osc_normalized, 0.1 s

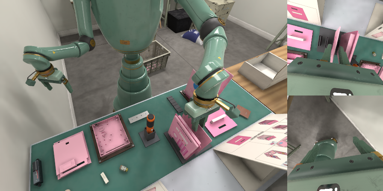R 463 -293 90, 0 0 -100, 0 -100 0, 110. L 615 389 180, 21 15 -97, 57 -82 0, 24. Camera 860 218 637, -61 -9 -79, -15 99 1

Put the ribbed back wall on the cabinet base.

[0.000, 0.000, 0.000, 0.000, 0.000, 0.000, -1.00, -0.001, 0.000, -0.053, 0.000, 0.000, 0.000, 0.56]
